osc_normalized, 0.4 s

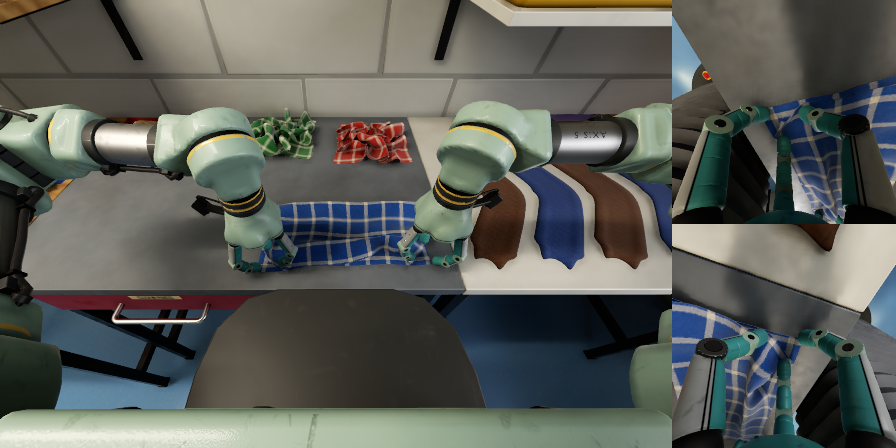R 358 -172 797, 0 0 -100, -98 21 0, 40, tips 0 -29 146, 23 14 147, -24 14 147. L 346 128 797, 0 0 -100, 97 23 0, 39, tips 0 28 147, 23 -13 147, -24 -14 146. Base. Head 0 52. Camera 100 0 1208, 62 0 -78, 0 -100 0

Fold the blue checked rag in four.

[0.000, 0.000, 0.000, 0.000, 0.000, 0.000, 0.84, 0.000, 0.092, -0.031, -0.113, -0.067, -0.051, 0.122, -0.066, -0.055, -0.004, -0.001, 0.000, 0.000, 0.000, 0.000, 0.36, 0.000, 0.008, -0.004, 0.000, 0.000, 0.000, 0.000, 0.000, 0.000, 0.000, 0.000, 0.000, 0.000, 0.000]
